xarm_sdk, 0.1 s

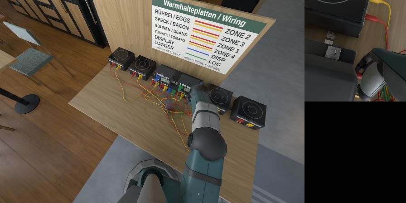R 27 719 827, -48 54 -69, 63 -35 -70, 1, tips 14 35 106, 19 57 108, 7 45 63. Base. Head 108 62. Camera -81 234 1579, -15 45 -88, 95 31 0
arm.set_servo_cartesian([27.5, 718.7, 827.5, -134.7, -10.0, 51.1])
arm.set_gripper_position(8)
arm.move_thumb(14.2, 35.1, 105.8)
arm.move_index(18.5, 56.7, 107.5)
arm.move_middle(6.5, 45.2, 62.8)
base.move(0.0, 0.0, 0.0)
head.move(108.3, 62.0)

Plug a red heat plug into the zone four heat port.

arm.set_servo_cartesian([28.0, 720.1, 828.2, -134.7, -10.0, 51.6])
arm.set_gripper_position(0)
arm.move_thumb(14.2, 34.1, 105.8)
arm.move_index(18.5, 57.7, 107.5)
arm.move_middle(6.5, 45.2, 62.4)
